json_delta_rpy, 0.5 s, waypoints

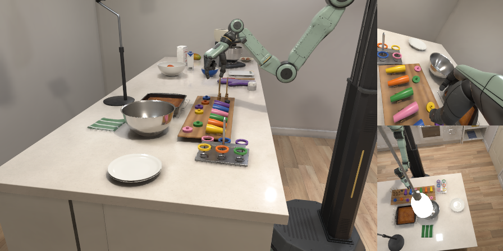R 627 50 250, 0 0 -100, 82 57 0, 36, tips 19 18 149, 19 94 150, 8 52 89, -14 48 80. Base. Camera 496 1556 588, 16 -91 -38, -98 -17 0

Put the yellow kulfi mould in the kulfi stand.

{"arm": {"position": {"x": 4.0, "y": 92.1, "z": -50.0}, "rotation": {"roll": 2.7, "pitch": 3.9, "yaw": 19.6}, "grip": 0.29, "thumb": {"thumb_x": 0.0, "thumb_y": 2.8, "thumb_z": 0.0}, "index": {"index_x": 0.0, "index_y": -2.0, "index_z": 0.0}, "middle": {"middle_x": 0.0, "middle_y": 0.5, "middle_z": -0.8}, "ring": {"ring_x": 0.0, "ring_y": 0.0, "ring_z": 0.1}}, "base": {"forward": 0.1, "left": 0.0, "turn_left": 0.0}}
